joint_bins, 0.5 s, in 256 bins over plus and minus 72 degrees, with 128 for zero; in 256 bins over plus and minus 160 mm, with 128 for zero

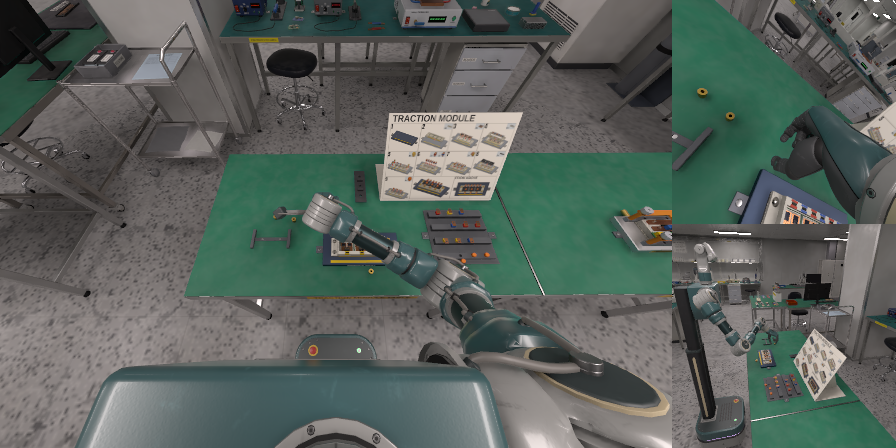R joints 31 17 -60 104 2 -85 60, 496 48 73, 2 0 -100, 100 1 2, 14, tips 15 26 125, 15 67 125, 7 44 74, -10 41 65, -22 39 59. Torso joints 785. Base. Head 0 60. Camera 120 -2 689, 50 0 -87, 0 -100 0

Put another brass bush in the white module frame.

135 103 124 97 123 133 131 38 128 128 128 128 128 128 128 128 128 128 128 128 128 128 128 128 128 128 128 128 128
